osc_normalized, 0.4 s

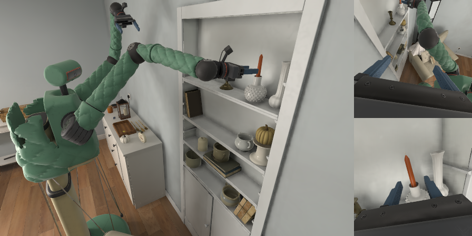R 805 -730 667, 97 -24 -7, -24 -97 0, 56. L 529 46 826, 13 -78 -61, -99 -10 -7, 110. Camera 120 -1299 852, 43 79 -44, 87 -49 -2

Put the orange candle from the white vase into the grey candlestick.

[0.129, -0.007, 0.015, 0.000, 0.000, 0.000, -0.02, -0.008, 0.006, 0.002, 0.000, 0.000, 0.000, -1.00]
